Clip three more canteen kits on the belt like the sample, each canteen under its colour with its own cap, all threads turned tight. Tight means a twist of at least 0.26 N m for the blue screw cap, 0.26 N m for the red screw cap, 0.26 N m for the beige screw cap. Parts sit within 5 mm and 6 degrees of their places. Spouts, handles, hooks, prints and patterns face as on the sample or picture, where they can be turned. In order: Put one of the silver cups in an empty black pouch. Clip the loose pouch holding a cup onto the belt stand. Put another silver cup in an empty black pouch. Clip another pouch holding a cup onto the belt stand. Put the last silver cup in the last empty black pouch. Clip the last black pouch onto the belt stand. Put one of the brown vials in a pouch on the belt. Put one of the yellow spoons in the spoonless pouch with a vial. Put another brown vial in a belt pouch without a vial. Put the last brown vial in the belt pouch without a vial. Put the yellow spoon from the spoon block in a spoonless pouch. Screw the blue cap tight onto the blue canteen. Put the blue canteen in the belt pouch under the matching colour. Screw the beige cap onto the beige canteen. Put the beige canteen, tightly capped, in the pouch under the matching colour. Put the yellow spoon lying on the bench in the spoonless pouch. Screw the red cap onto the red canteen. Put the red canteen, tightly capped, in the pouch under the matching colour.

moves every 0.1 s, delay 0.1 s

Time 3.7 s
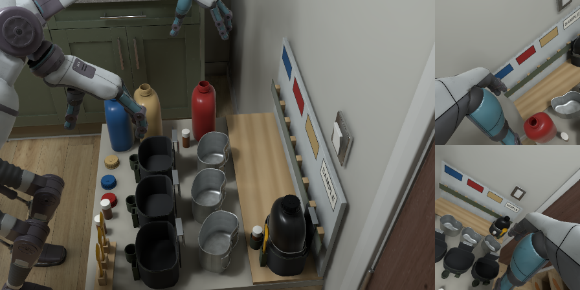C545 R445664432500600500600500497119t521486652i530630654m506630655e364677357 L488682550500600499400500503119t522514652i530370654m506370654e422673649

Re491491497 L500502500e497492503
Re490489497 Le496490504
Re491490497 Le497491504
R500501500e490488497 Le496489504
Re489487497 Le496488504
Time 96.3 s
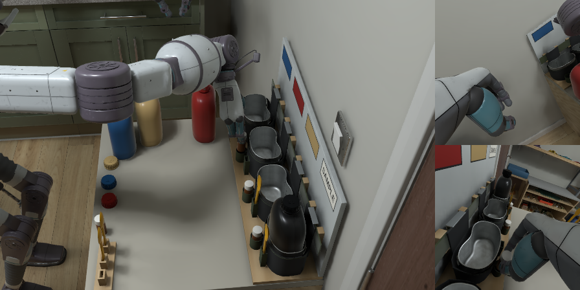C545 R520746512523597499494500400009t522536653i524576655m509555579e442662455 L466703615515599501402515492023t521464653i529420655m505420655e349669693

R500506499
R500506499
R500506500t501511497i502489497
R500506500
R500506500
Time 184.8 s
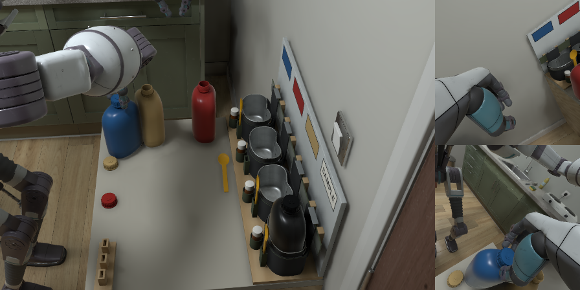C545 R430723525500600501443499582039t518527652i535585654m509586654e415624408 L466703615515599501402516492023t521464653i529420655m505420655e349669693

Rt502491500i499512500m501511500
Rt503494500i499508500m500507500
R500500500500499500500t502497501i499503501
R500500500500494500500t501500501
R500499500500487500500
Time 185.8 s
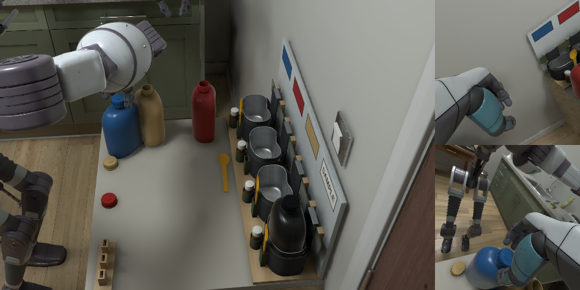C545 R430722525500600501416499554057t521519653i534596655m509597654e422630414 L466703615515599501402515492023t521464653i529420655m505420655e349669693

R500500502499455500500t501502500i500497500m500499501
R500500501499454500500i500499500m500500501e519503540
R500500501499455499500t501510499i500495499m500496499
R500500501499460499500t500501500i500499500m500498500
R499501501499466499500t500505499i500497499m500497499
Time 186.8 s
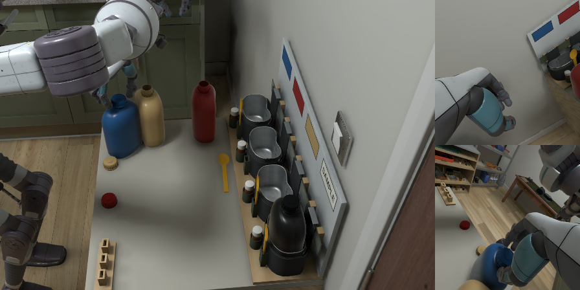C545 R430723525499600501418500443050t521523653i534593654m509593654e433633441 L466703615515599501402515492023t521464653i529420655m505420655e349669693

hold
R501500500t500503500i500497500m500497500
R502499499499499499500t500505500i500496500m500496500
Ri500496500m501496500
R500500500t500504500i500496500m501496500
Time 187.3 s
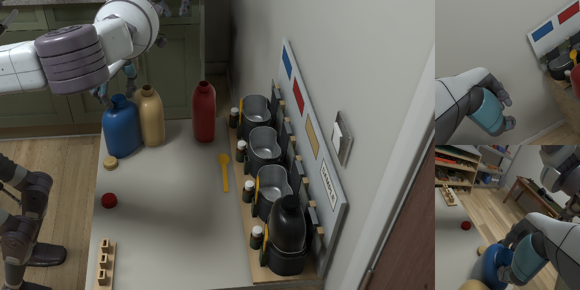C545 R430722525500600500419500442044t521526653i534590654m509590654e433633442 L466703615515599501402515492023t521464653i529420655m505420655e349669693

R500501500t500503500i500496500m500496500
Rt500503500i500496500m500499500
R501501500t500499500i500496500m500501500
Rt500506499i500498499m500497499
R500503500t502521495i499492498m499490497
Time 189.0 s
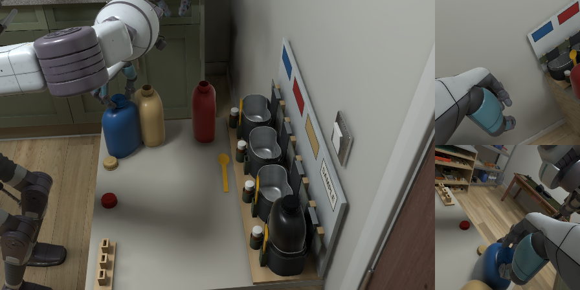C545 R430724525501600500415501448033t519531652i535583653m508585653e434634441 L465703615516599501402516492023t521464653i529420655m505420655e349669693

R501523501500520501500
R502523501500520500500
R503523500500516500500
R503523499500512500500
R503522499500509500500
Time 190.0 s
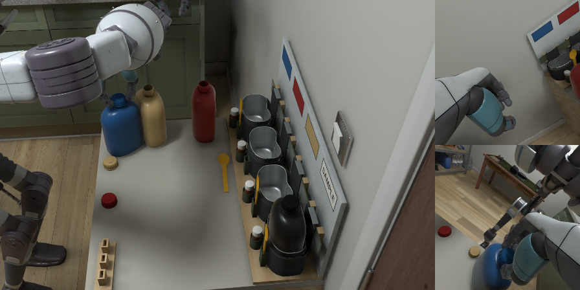C545 R430723525500600501403500478033t518531652i535583654m508586654e432635434 L465703615515599501402516492023t521464653i529420655m505420655e349670693

hold
R500501499t504523494i498490498m500489497 L500501500
R500499500t501506499i500498499m500498499 L501502500
R500499500t499500500i500501500m500501500
R500499500t499500500
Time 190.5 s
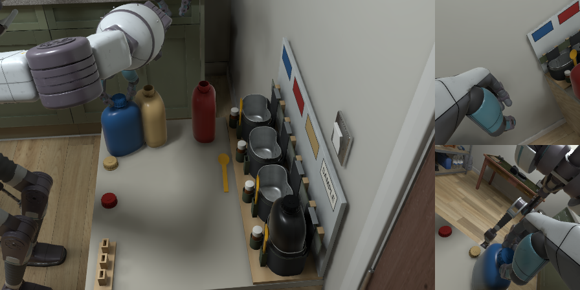C545 R430723525500600500402500478035t519530652i535584654m508586654e432635434 L466703615515599501402516492023t521464653i529420655m505420655e349670693

R500499500t499500500m500501500
Rt500500499i500501500
Rt500497499i500503500m500503500
Rt502492500i500509500m500508500
Rt502491501i499510500m501510500
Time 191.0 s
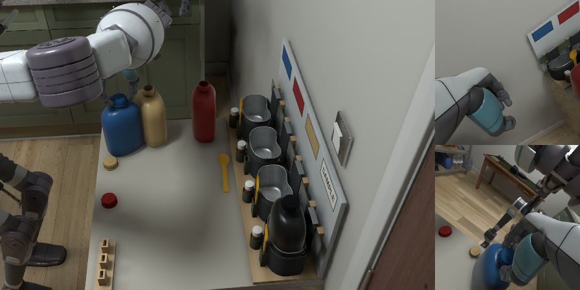C545 R430723525500600501402501478040t518528652i535586654m508589654e431634434 L466703615515599501402516492023t521464653i529420655m505420655e349669693

Rt502494501i499507500m501506500
Rm501501500
Rt501500500m500498500 Lt500501501i501498501
Lt500512503i501485503m500492502
Lt499529503i502468503m501476503
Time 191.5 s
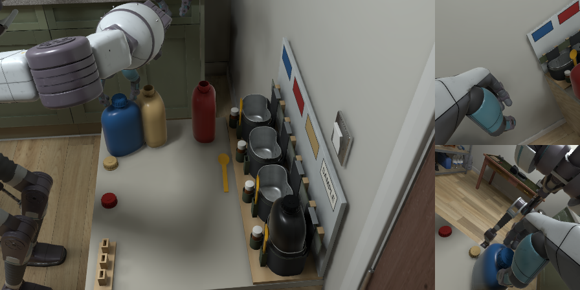C545 R430723525500600501402501478057t520519653i534596654m509596654e431634434 L466703615515599501402515492025t521465654i530418656m505420655e349669693

Lt500541499i503463500m503463502
Lt501536495i503468495m503463498
Lm502474497
Lm501487497
hold
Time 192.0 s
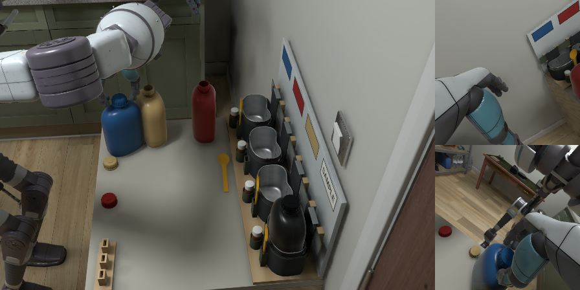C545 R430723525500600501402501478056t521520653i534596654m509596654e431634434 L466703615515599501402515492119t522512652i533372654m508372655e349669693

Lt500501500
hold
R500499500 L499500499t500491502i500506501m500502500
R501491498500499501500 L496501491500498500500t500487502i500509501m500506500
R503482496500497501500 L492501480500495501500t500486501i500511501m500509500
R507479489500491501500 L487502466500492502500t499488500i500510500m500510500
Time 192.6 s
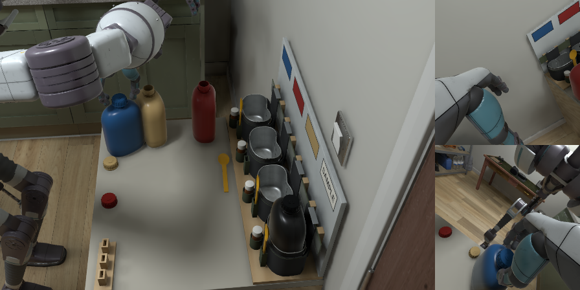C545 R431721525500600501403500477056t521520653i534596654m509596654e431634433 L465704613515599501402515490106t522503653i533379655m509374654e350669693

R511482482499486500500 L482502456500489503500t499490500i500510500m500510500
R515485477499482501500e496492497 L479504449500488503500t500490500i500510500m500510500
R516485475499481501500e496492497 L478504446500487503500t500489500i500510500m500511500e563494475
R516486475499480501500e496494496 L478504445500487503500t500495500i500510500m500511500e568493468
R515486475499479501500e495493496 L478503445500486503500t500497500i500505500m500511500e571494461
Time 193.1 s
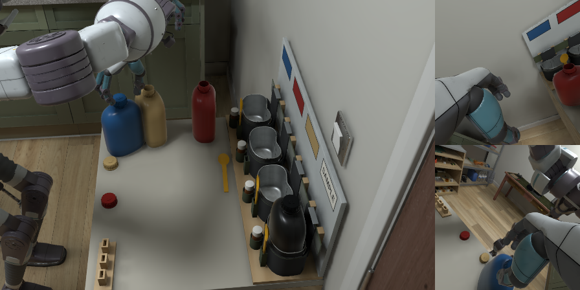C545 R437712515498600500412498453056t521520653i534596654m509596654e429630431 L456705590511599503405511471072t521486653i533395655m509391654e371669686

R516487475499479501500e492481500 L477504444499486504500t500498500i500505500m500505500e573492454
R516488475498479501500e490475501 L477504444499487504500i500504500m500505500e570478447
R516489475498480500500e487470503 L477503444500487503500t500497500m500504500e564462442
R515491475498480500500e488476500 L476503445500487503500t500499500i500501500m500501500e558450436
R515492475498480500500e490485495 L476503445499486503500t500493500i500504500m500503500e550444431
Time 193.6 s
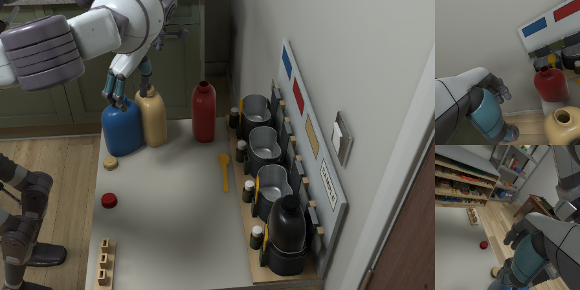C545 R445706503497600498434496425056t521520653i534596654m509596654e425622430 L445707563506600502414506450061t521483653i533402655m509401654e405660665

R515494475498479500500e490486494 L477502445499486504500t500498500i500501500m500501500e542440426
R516497474499479500500e487481495 L478503444499486504500t500495500i500503500m500503500e533437422
R516497474499479500500e487484492 L478503446499487503500t500502500i500498500m501500500e523436419
R515498475498479500500 L478507451499488503500t500502500e512438422
R514499475498479499500 L482510458499490502500m500499500e504447431
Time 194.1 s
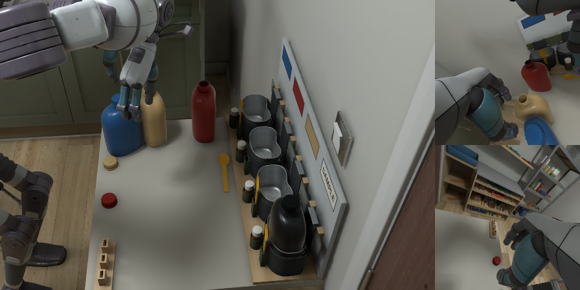C545 R453703491496600495464494407056t521520653i534596654m509596654e419614427 L434709535501600501428501431055t521480653i533404655m509403654e426631628

R515501475498480499500 L489515473499493502500e503471454
R515501475498480500500 L495517488499497501500e505495477
R516500476498479500500 L499512498
R516500477498479499500
R515500475499479499500 L500500501
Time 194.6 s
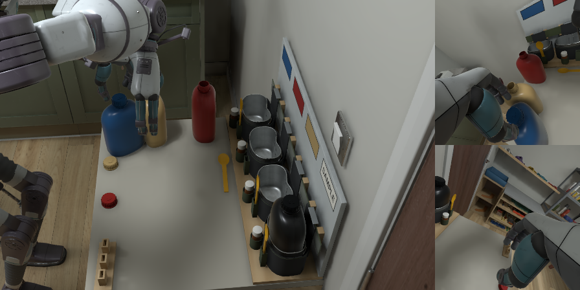C545 R461703479498600491499491400056t521520653i534596654m509596654e415614418 L430716525499600500434499425058t521481653i533403655m509403654e429618607

R514500474499480499500
R515501473499480499500
R515501475499479499500e482510469
R515501475499479499500
R515501475499479499500
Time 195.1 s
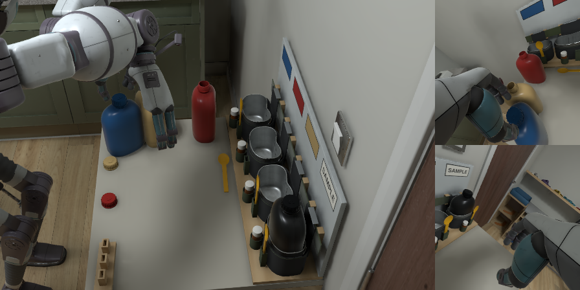C545 R469703466502599490533489406056t521520653i534596654m509596654e408616404 L430716525499600499434499425058t521481653i533403655m509403654e429619608

R515500474499480498500
R515500475499479498500e476517466
R515500475499479498500e475525462
R515502474499480499500e476534461
R514501475499481498500e475535463
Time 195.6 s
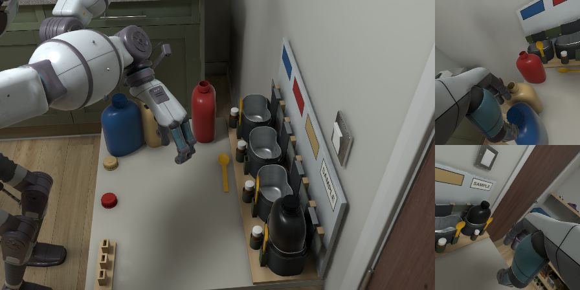C545 R478703454508599489563487424056t521520653i534596654m509596654e397624388 L430715525499600499434499425058t521481653i533403655m509403654e429619608

R512502477500483498500
R510500483500486498500
R507499489500490499500e485515484
R503500495e492512490
hold
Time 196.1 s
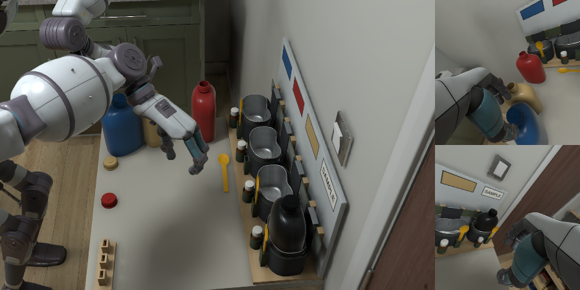C545 R483703446511599490580485441056t521520653i534596654m509596654e388635375 L430715525499600499434499425058t521481653i533403655m509403654e429619608

hold
hold
hold
L499508499
L499515499500501499500t500498500i500502500m500501500
L499519499t500495500i500505500m500505500
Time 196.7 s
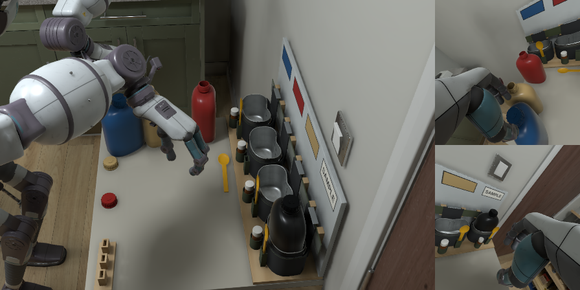C545 R483703445512599491580485441056t521520653i534596654m509596654e387637373 L430716525499600499434499425058t521481653i533403655m509403654e429619607

R501500500 L500516499t500495500
L500511500t500495500i500505500m500505500
Lt500496500i500505500m500505500
Lt500496500i500505500m500505500
Lt500496500i500505500m500505500
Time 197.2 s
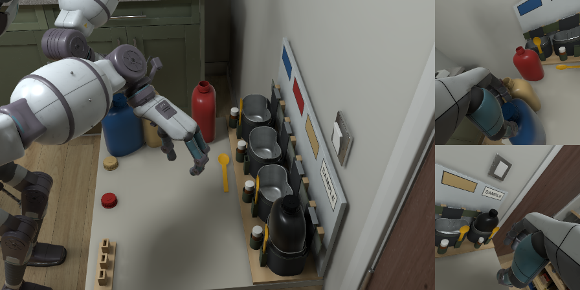C545 R483703445512599491580485441056t521520653i534596654m509596654e387637374 L430723525500600500433499426045t521475653i533410655m509409654e432623605

Lt500496500i500505500m500505500
Lt500499500i500501500m500505500
Lt500501500m500505500
Lt501486497i500507498m500505498
Lt502473493i499513497m500509496
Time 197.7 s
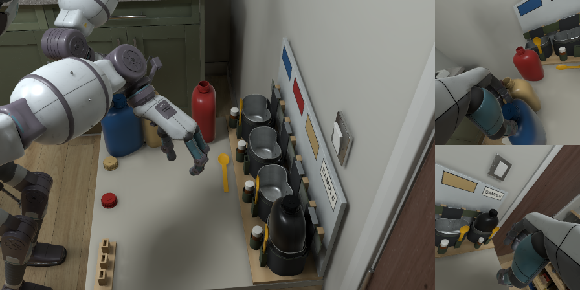C545 R483703445512599491580485441056t521520653i534596654m509596654e387637374 L430723525500600499433499426037t522473653i533415654m509417655e432623605

Lt502475494
Lt502474493i498513497m499511496
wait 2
L497491498
L494481496e494486499
L494469496t503473492i498514496e489479502
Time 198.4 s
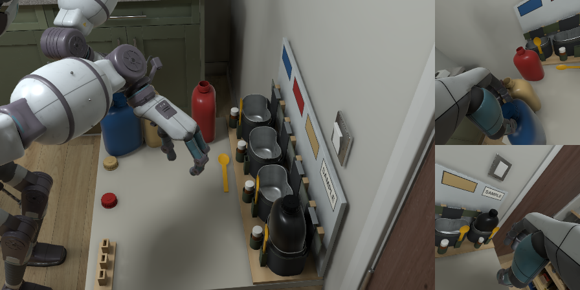C545 R483703445512599491580485441056t521520653i534596654m509596654e387637374 L429721525500600499433499426034t521470653i533415655m508416654e432623605

L495461498e486476507
L498451499t503469491i498516496m500514495e482473512
L500443500t503466489i498518495m500515494e479472515
L501440501t504464488i498519494m500516493e477472516
L502439501500501500500e476474517
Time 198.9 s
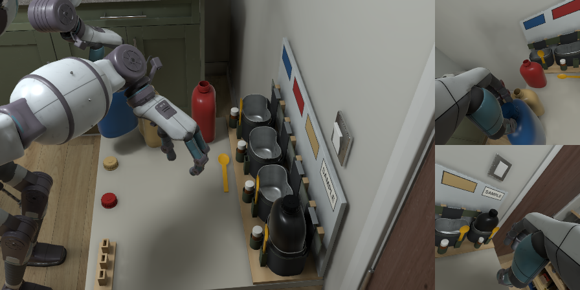C545 R483703445512599491580485441056t521520653i534596654m509596654e387637374 L428698524500600499433499426034t521470653i533415654m508416654e424610609

L507439501500504500500e477478519
L513442502500508500500e480485522
L524451504500513500500e484494526
L532464506500517500500
L537480508500520500500
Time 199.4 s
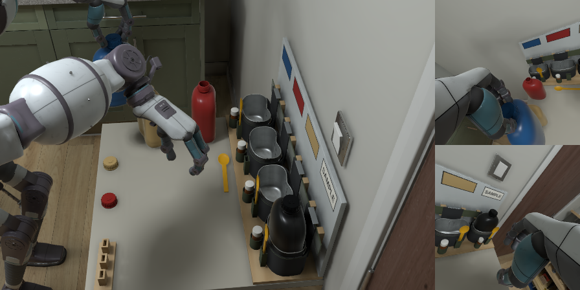C545 R483703445512599491580485441056t521520653i534596654m509596654e387637374 L434670525500600499423499436033t521470653i534415654m509416654e413601619

L538491507500521499500
L537499507500521499500
L536501506500521499500e499522528
L536501507499521499500e497522528
L537501507499521499500e497522526
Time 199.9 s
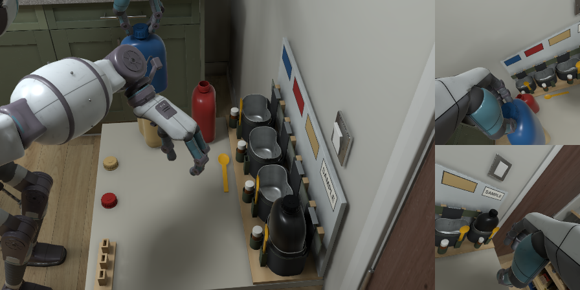C545 R483703445512599491580485441056t521520653i534596654m509596654e387637374 L453666529500600500406500467033t521470653i534415654m509416654e412610633

L537501507499521499500
L537502507500521499500
L537502506499521500500
L537502506499521500500e500522516
L537501506499522499500e500521514
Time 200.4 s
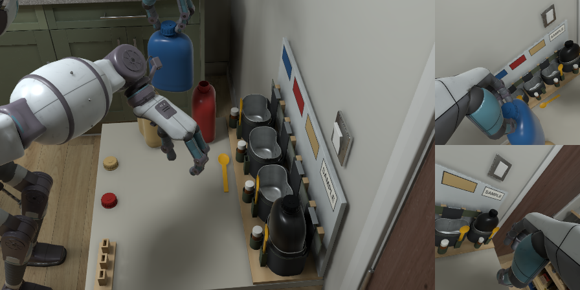C545 R483703445512599491580485441056t521520653i534596654m509596654e387637374 L471666533500600500400500502033t521470653i534415654m509416654e411622644

L537501507499522499500e501521512
L537501507499521499500e503521509
L537502507499521500500e505519505
L537503505499521500500e507519502
L537504505499521499500e509519499
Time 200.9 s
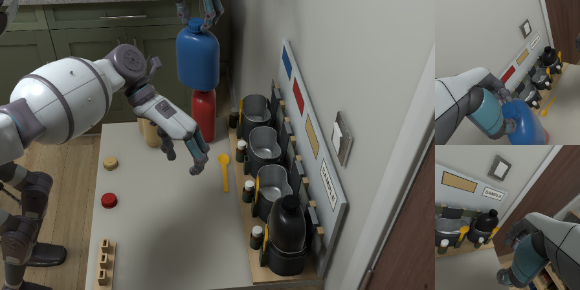C545 R483703445512599491580485441056t521520653i534596654m509596654e387637374 L489666537500600499408500538033t521470653i534415654m509416654e412631648

L537506506500521499500e510519497
L536506506500521499500
L536508506500520500500
L537509506500520500500
L537511507500521500500
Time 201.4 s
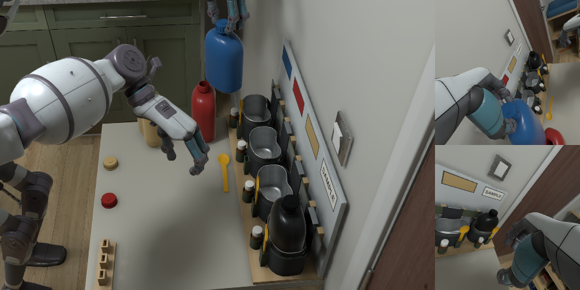C545 R483703445512599491580485441056t521520653i534596654m509596654e387637374 L507669541501600499427501568033t521470653i534415654m509416654e418640646

L536512507500521499500e518517480
L536514507500521499500e518516477
L536514506500521499500e521517471
L535516505500520500500e521518468
L533519505500518500500e519514466
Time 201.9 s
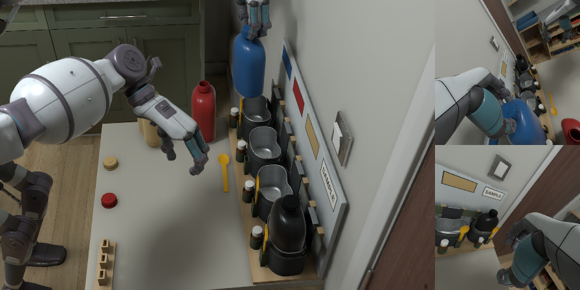C545 R483703445512599491579485441056t521520653i534596654m509596654e387637374 L526675545501600498456502590033t521470653i534415654m509416654e428650635

L523529504501513500500
L513531502501508499500
L504531502
L500524501
L499513501
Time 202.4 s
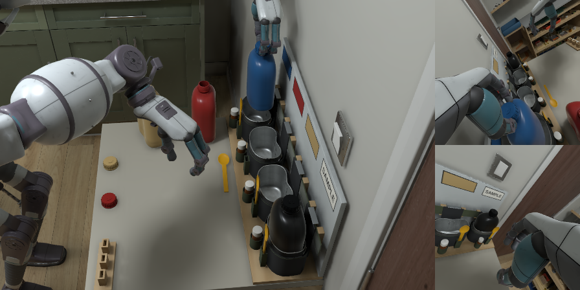C545 R483703445512599491580485441056t521520653i534596654m509596654e387637374 L534689547501600499472502596033t521470653i534415654m509416654e435658625

hold
hold
hold
hold
L500499500
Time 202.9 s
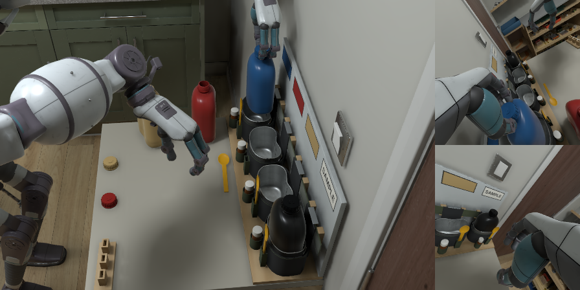C545 R483703445512599491580485441056t521520653i534596654m509596654e387637374 L534692547501600499471502596033t521470653i534415654m509416654e434660626

R500500500
hold
L499500499
L497505497499500501500
L496511494499500502500e499503501
L497516495
L499518498
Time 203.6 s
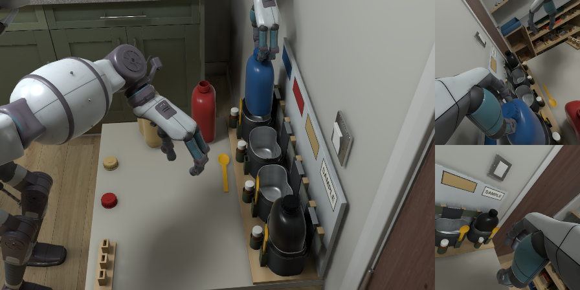C545 R483703445512599491580485441056t521520653i534596654m509596654e387637374 L533694546500600498471502596033t521470653i534415654m509416654e434661626

L500522500
L501525501
L501529501
L502532502e501514502
L502530501e501512501
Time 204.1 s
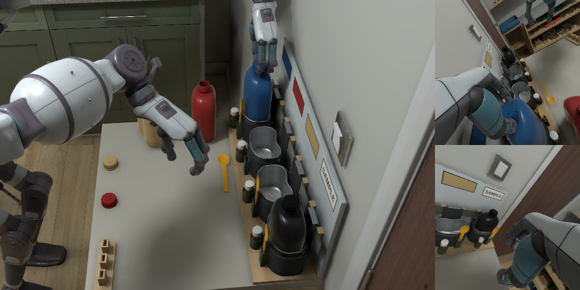C545 R483703445512599491580485441056t521520653i534596654m509596654e387637374 L533705545500600498471502596033t521470653i534415654m509416654e434667627

L501524501e501509501
L500518500
L499516501500500500500
L500509500
hold
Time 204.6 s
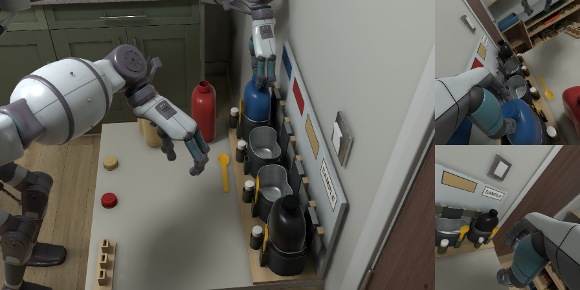C545 R483703445512599491580485441056t521520653i534596654m509596654e387637374 L534717546499600498471502596033t521470653i534415654m509416654e434672628

hold
hold
hold
hold
hold
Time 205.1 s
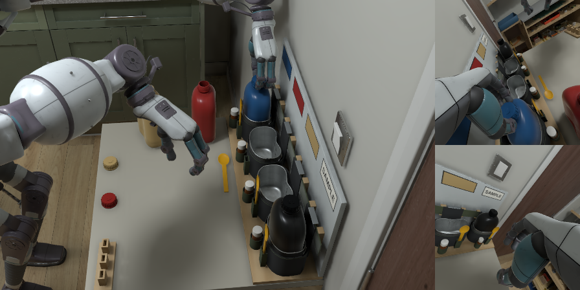C545 R483703445512599491580485441056t521520653i534596654m509596654e387637374 L534718545499600498471502596033t521470653i534415654m509416654e434673628

hold
hold
hold
hold
Lt505466489i497518495m500514495
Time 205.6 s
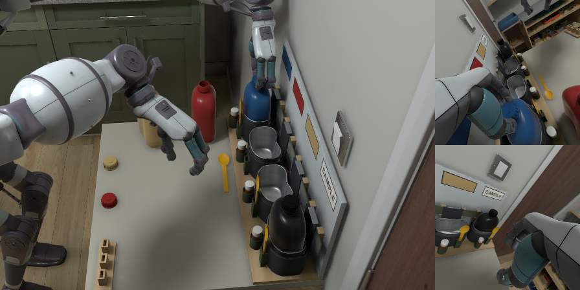C545 R483703445512599491580485441056t521520653i534596654m509596654e387637374 L534718545499600498471502596033t521470653i534415654m509416654e434673628

Lt502483496i499509498m500507498
Lt499500500i501500500m499500500
Lt500501500i500499500m500499500
hold
Lt500500499i499499500m500499500
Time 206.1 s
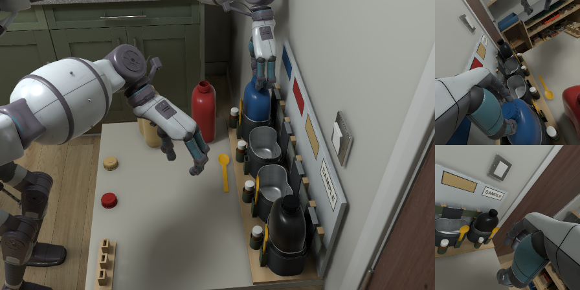C545 R483703445512599491580485441056t521520653i534596654m509596654e387637374 L534718545500600498471502596037t521472653i534414654m508415654e434673628

Lt500501500i500499500m500499500
Lt500505500i500495500m500495500
Lt500508500i500490500m500490500
Lt500505500i500492500m500492500
L500499500i500497500m500496500
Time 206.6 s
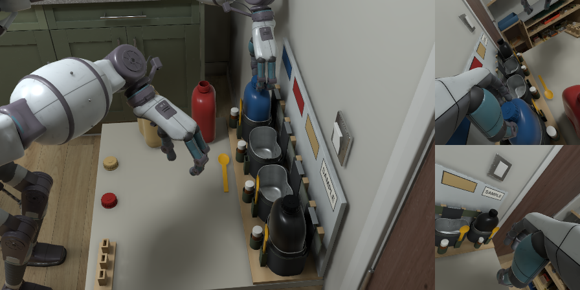C545 R483703445512599491580485441056t521520653i534596654m509596654e387637374 L534718546499600498471502596051t521478653i534406655m509407654e434673628

R498502502500498500500t501499500i500501500m500501500 L499494501i500501500
R494505506500495500500 L498485502t500499500i500502500
R489510511501490500500 L492478509500498500500
R484514516501486501500 L482476520499495500500
R479517520501483501500 L471479532498492499500e472490550
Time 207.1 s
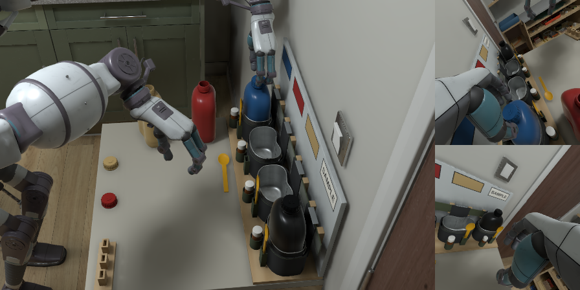C545 R481706448512599492585485449058t521519653i534597654m509597654e386639372 L532712548500600498470502595052t521478653i534406655m509405654e433671629

R477518523501481501500 L463481540497490499500e465491558
R476519524501480501500 L460484545497489499500e457493561
R476520523501480502500 L459487545497489499500e454496558
R477520523501480502500 L459490545498489499500
R478521522501480502500 L458495545498488500500
